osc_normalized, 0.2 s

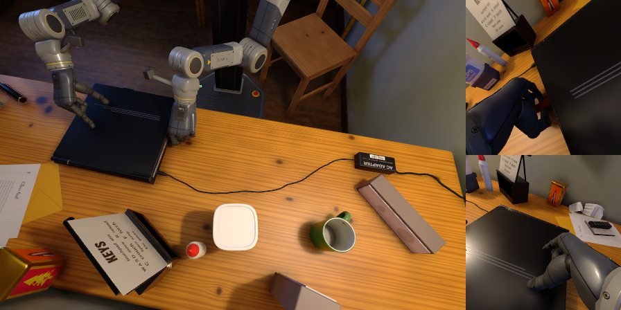R 536 -325 57, 4 37 -93, 100 -8 1, 52, tips 20 0 126, 16 89 128, 6 45 63, -10 42 56, -22 42 51. L 544 -64 1, -4 -3 -100, -100 3 4, 4, tips 17 -33 106, 19 -59 108, 7 -45 63, -10 -43 56, -22 -42 51. Base. Camera 854 126 631, -39 -2 -92, -14 99 3

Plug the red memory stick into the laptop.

[0.000, 0.000, 0.000, 0.000, 0.000, 0.000, 0.24, -0.002, -0.007, 0.001, 0.000, 0.000, 0.000, 0.000, 0.000, 0.000, -0.006, 0.007, -0.007, 0.000, 0.000, 0.000, 0.001, -0.018, 0.001, 0.003, -0.059, -0.003, 1.00, 0.000, 0.000, 0.000, 0.000, 0.000, 0.000, 0.000, 0.000, 0.000, 0.000, 0.000, 0.000, 0.000, 0.000, 0.000, 0.000, 0.000, 0.000]
